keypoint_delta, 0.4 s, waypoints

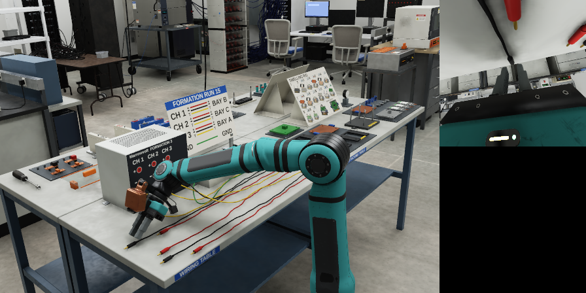R -310 757 1239, -49 67 -55, 74 0 -67, 20. Camera 795, -2 35 94, 100 5 0

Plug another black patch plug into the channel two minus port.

R493523492499500499499500499
